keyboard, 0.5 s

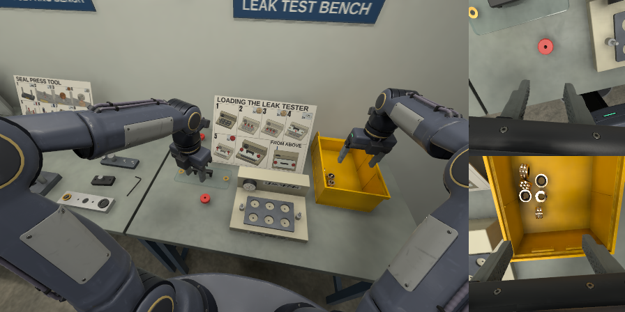R 411 498 436, 0 100 0, 98 0 -19, 90. L -122 495 377, 0 100 0, 86 0 -50, 44. Base. Camera 702, 0 74 68, 100 0 0

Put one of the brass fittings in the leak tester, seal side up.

R> d3 f19 w18 e10 x40
